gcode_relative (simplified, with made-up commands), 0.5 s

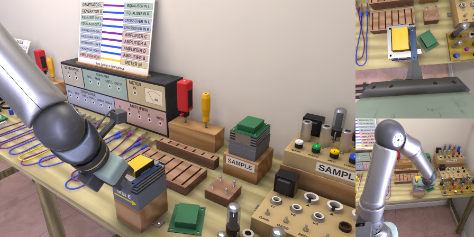R 365 -311 144, 52 0 -86, 0 -100 0, 0. Camera 22 -727 539, 72 56 -41, 61 -79 -3

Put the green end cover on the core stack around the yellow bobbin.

G91 G1 X8.3 Y0.1 Z-0.9
